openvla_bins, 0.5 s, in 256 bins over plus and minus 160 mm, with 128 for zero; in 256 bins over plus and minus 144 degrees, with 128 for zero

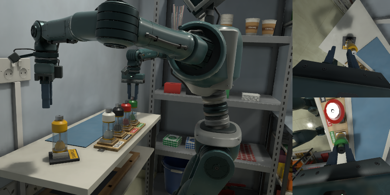R -69 -2 1202, -4 98 18, -97 -8 22, 23. L -303 16 722, -5 98 18, -24 -19 95, 36. Base. Camera 369, 5 -98 -18

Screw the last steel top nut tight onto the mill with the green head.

128 128 127 128 128 128 85 128 128 128 128 128 128 83 128 128 128
